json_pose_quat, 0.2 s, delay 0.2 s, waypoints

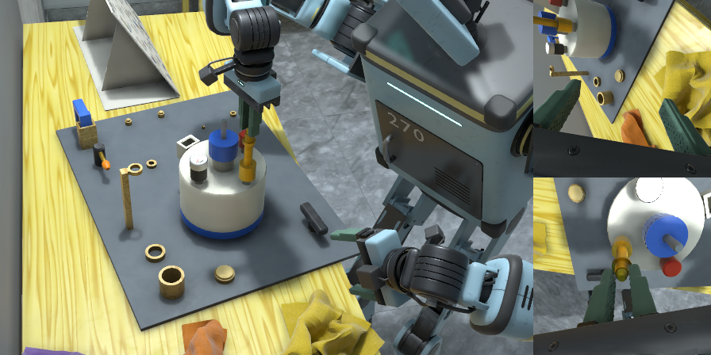R 400 -210 1103, 0 0 -100, -11 -99 0, 17. L 459 106 1035, -7 -78 -62, 5 62 -79, 90. Base. Camera 1127 541 1911, -54 -52 -67, -73 68 6
{"right": {"position": [0.400, -0.210, 1.103], "rotation": [0.000, 0.999, -0.054, -0.001], "gripper": 0.017}, "left": {"position": [0.459, 0.106, 1.035], "rotation": [0.022, -0.039, -0.899, 0.436], "gripper": 0.090}, "base": [0.000, 0.000, 0.000]}

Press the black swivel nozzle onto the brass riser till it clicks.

{"right": {"position": [0.413, -0.247, 1.130], "rotation": [0.002, 1.000, -0.004, 0.002]}, "left": {"rotation": [0.018, -0.042, -0.899, 0.435]}}
